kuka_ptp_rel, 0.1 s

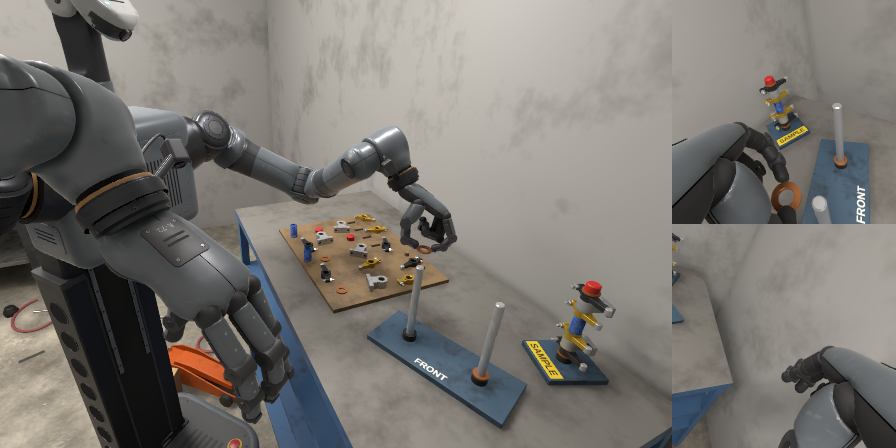R joints 58 88 -32 105 -98 79 -146, 548 -258 332, 0 0 -100, 100 0 0, 96, tips 17 -13 122, 29 106 123, 6 107 125, -18 107 121. L joints 35 46 -18 111 40 -90 66, 634 221 217, 5 -33 -94, -93 -36 7, 12, tips 18 -26 108, 26 -65 109, 6 -44 68, -13 -42 60. Torso joints 688. Base. Camera 743 -440 586, -38 81 -44, 90 44 3

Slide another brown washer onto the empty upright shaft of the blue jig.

L: PTP_REL {A1 0.47, A2 -0.69, A3 -0.87, A4 -0.08, A5 -0.52, A6 -0.32, A7 0.73}
L: GRIP(9.5)
